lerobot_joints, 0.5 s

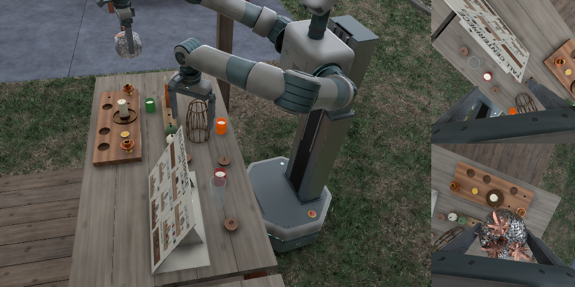R joints 114 31 -101 50 -74 102 -166, 756 -308 361, 1 0 -100, 10 -99 0, 114. L joints 126 32 -112 95 -61 88 -76, 606 219 318, -1 0 -100, 74 -67 0, 128. Torso joints 685. Base. Camera 805 1084 1065, -22 -68 -70, -95 30 2
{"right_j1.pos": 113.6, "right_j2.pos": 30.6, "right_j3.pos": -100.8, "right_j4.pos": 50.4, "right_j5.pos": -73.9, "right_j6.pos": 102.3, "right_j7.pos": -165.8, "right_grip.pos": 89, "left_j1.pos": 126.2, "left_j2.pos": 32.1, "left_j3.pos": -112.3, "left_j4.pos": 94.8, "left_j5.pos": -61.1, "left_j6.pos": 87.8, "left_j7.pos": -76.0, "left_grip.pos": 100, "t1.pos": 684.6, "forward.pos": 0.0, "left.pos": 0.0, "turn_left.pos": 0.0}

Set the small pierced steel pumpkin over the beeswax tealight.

{"right_j1.pos": 114.5, "right_j2.pos": 32.3, "right_j3.pos": -100.5, "right_j4.pos": 54.5, "right_j5.pos": -73.7, "right_j6.pos": 102.1, "right_j7.pos": -163.3, "right_grip.pos": 81, "left_j1.pos": 127.0, "left_j2.pos": 33.2, "left_j3.pos": -112.2, "left_j4.pos": 97.1, "left_j5.pos": -61.2, "left_j6.pos": 87.5, "left_j7.pos": -74.9, "left_grip.pos": 100, "t1.pos": 684.7, "forward.pos": 4.6, "left.pos": -90.7, "turn_left.pos": 16.0}
